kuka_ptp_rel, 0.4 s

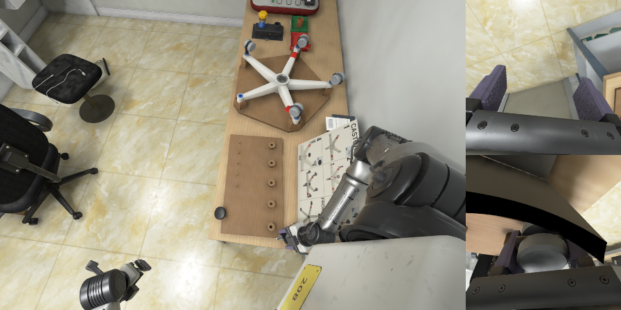R joints 0 50 -96 103 -36 -45 -124, 54 -213 42, 31 26 -91, -85 50 -15, 51. L joints 7 26 -31 101 26 -94 33, 393 218 167, 0 0 -100, 0 -100 0, 94. Torso joints 626. Base. Head -52 66. Camera 197 -47 952, 25 -32 -91, -79 -62 0

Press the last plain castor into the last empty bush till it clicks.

R: PTP_REL {A1 -3.70, A2 8.92, A3 7.68, A4 17.28, A5 8.04, A6 -7.72, A7 15.18}
R: GRIP(41.5)
L: PTP_REL {A1 -0.01, A2 0.06, A3 0.04, A4 0.03, A5 0.03, A6 -0.02, A7 -0.02}
